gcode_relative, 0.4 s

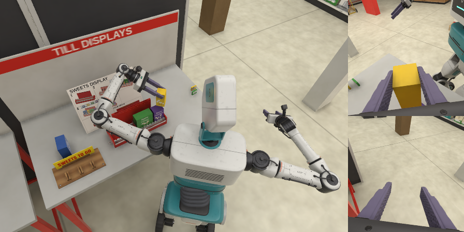R 480 -380 1027, 82 5 -57, 6 -100 0, 64. L 415 288 1113, -1 -86 -50, -100 0 1, 50. Base. Camera -512 106 2108, 61 7 -79, 17 -98 5

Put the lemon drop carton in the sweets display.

T1 G91 G1 X1.3 Y1.5 Z0.5
T2 G91 G1 X-1.0 Y1.2 Z0.1 A-0.2 B-0.2 C0.4 S36.8
M100 (base) -55.7 -5.4 10.9
